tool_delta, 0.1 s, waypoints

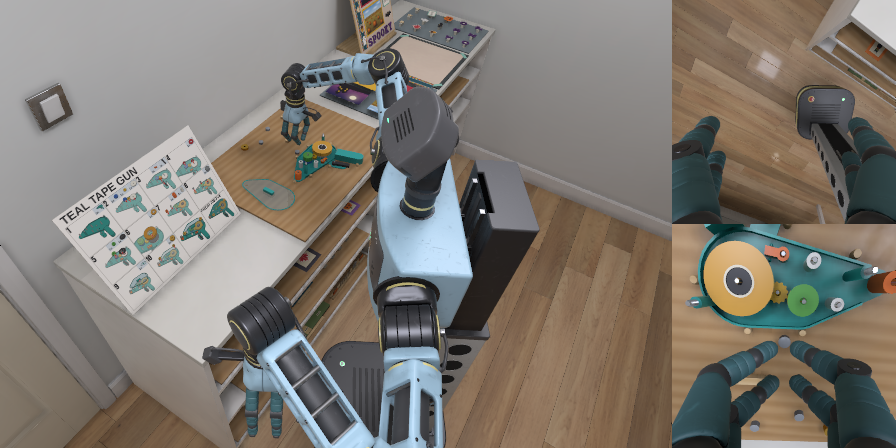R -77 990 1259, 1 100 -1, -48 0 -88, 10, tips 19 -13 131, 19 13 131, -19 13 131, -19 -12 131. L -66 767 313, 0 100 0, 3 0 100, 112, tips 19 66 131, 19 -66 131, -19 -66 131, -19 66 131. Base. Camera 1064, 4 75 66, 100 -6 0

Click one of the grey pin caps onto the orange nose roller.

R492497506501499524499t500500500i500500499m500500499r500500500 L500500500 B500500500
